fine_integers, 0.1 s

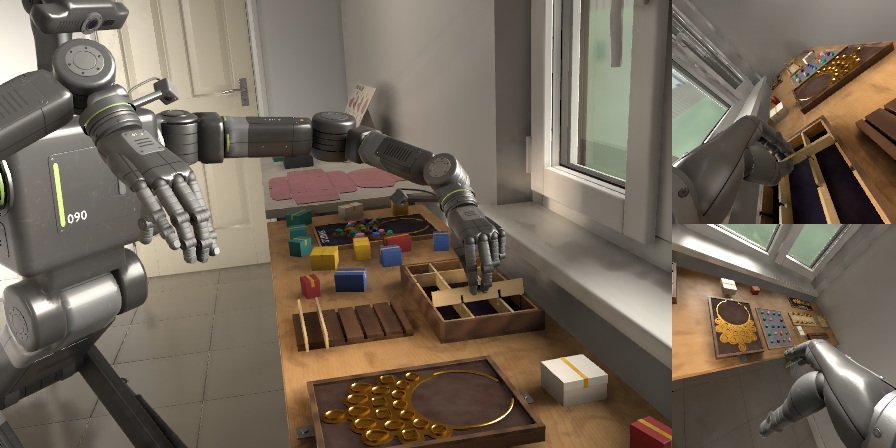R 487 -131 257, 0 0 -100, 100 0 0, 96, tips 15 -12 123, 21 106 124, 4 106 125, -13 107 122, -28 104 102. L 652 331 60, 25 -19 -95, -70 64 -31, 0, tips 14 -39 124, 24 -52 126, 6 -53 125, -10 -43 56, -22 -42 51. Base. Camera 1087 -566 466, -60 75 -28, 79 61 -8
48660,-13052,25724,-22200,-22205,79,9600,1494,-1202,12307,2112,10563,12425,395,10632,12533,-1255,10667,12163,-2815,10435,10223,65206,33088,5981,-11955,27074,-4132,0,1432,-3896,12396,2403,-5160,12552,556,-5296,12515,-1015,-4289,5553,-2206,-4236,5060,0,0,0

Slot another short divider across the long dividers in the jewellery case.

48616,-13041,25746,-22197,-22204,81,9600,1492,-1200,12307,2112,10562,12425,393,10631,12533,-1256,10666,12164,-2816,10434,10224,64993,33261,5820,-11734,27206,-4164,56,1686,-6021,11497,2048,-3978,12088,545,-4342,11990,-1046,-4230,5587,-2167,-4236,5054,1,5,-1
